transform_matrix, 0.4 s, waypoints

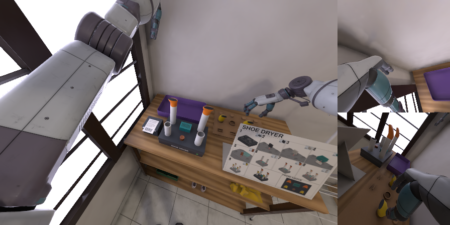R 620 -602 164, 0 1 -100, 38 93 0, 60, tips 21 17 153, 34 98 155, 9 98 154. L 924 46 549, -26 23 -94, -96 -4 26, 119, tips 21 14 152, 30 -130 154, 6 -130 154. Base. Camera 132 -4 712, 69 -3 -72, -5 -100 0
right matrix: -0.926 0.377 -0.004 0.620 0.377 0.926 0.006 -0.602 0.006 0.005 -1.000 0.164; gripper: 0.060; thumb: 0.021 0.017 0.153; index: 0.034 0.098 0.155; middle: 0.009 0.098 0.154
left matrix: -0.020 -0.965 -0.263 0.924 -0.973 -0.041 0.225 0.046 -0.228 0.260 -0.938 0.549; gripper: 0.119; thumb: 0.021 0.014 0.152; index: 0.030 -0.130 0.154; middle: 0.006 -0.130 0.154
base: 0.000 0.000 0.000

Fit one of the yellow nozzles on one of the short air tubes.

right matrix: -0.920 0.391 0.005 0.628 0.391 0.920 -0.005 -0.613 -0.007 -0.003 -1.000 0.086; index: 0.034 0.097 0.155; middle: 0.009 0.097 0.154
left matrix: -0.020 -0.964 -0.264 0.924 -0.973 -0.042 0.225 0.047 -0.228 0.261 -0.938 0.549; thumb: 0.021 0.013 0.152
